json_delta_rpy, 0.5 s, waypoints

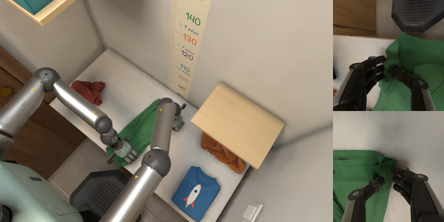R 683 -102 24, 6 -2 -100, 1 -100 2, 18, tips 0 -19 145, 23 17 146, 0 17 147, -23 17 147. L 394 -36 35, 0 -36 -93, 0 93 -36, 16, tips 0 18 144, 23 -16 146, 0 -16 146, -23 -16 146. Base. Camera 371 -287 1176, 28 21 -94, 62 -78 1

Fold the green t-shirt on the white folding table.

{"right": {"position": {"x": -0.3, "y": 0.1, "z": 8.0}, "rotation": {"roll": 0.2, "pitch": -1.0, "yaw": 0.0}, "grip": 0.20, "thumb": {"thumb_x": 0.0, "thumb_y": -2.6, "thumb_z": 0.0}, "index": {"index_x": 0.0, "index_y": 3.3, "index_z": 0.0}, "middle": {"middle_x": 0.0, "middle_y": 2.6, "middle_z": 0.0}, "ring": {"ring_x": 0.0, "ring_y": 3.9, "ring_z": 0.0}}, "left": {"position": {"x": -0.1, "y": 3.7, "z": 7.4}, "grip": 0.21, "thumb": {"thumb_x": 0.0, "thumb_y": 5.1, "thumb_z": 0.0}, "index": {"index_x": 0.0, "index_y": -3.5, "index_z": 0.0}, "middle": {"middle_x": 0.0, "middle_y": -5.0, "middle_z": 0.0}, "ring": {"ring_x": 0.0, "ring_y": -5.0, "ring_z": 0.0}}, "base": {"forward": -0.1, "left": 0.0, "turn_left": 0.0}}
